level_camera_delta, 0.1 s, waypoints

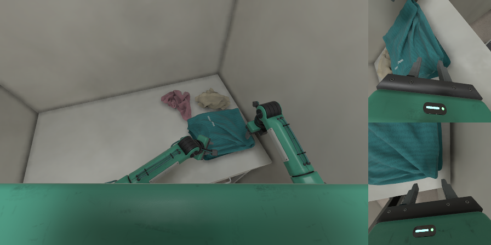R 358 723 386, 8 100 2, 95 -8 30, 62. L 129 769 333, 54 78 32, -36 56 -75, 42. Base. Head 0 57. Camera 1718, 0 84 54, 100 0 0

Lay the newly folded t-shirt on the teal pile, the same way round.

R500500500500500499500 L505502501494492502500 B500501500
